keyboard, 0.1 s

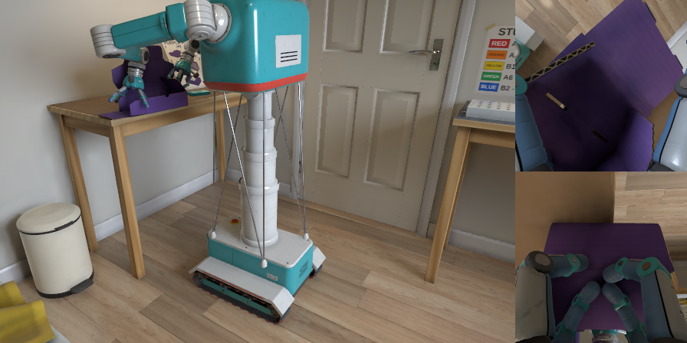R -379 254 1648, -35 83 -44, 20 -39 -90, 24, tips 0 -26 120, 12 0 114, 0 12 113, -11 0 113. L -527 303 1442, -19 95 -25, -53 -32 -79, 126, tips 0 94 109, 100 0 104, 0 -96 109, -96 0 109. Base. Camera 1133, 0 38 92, 100 0 0

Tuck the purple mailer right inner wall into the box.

R> a3 f1 s2 i1 l1 z80 middle 0 8 -2 ring -8 0 -2
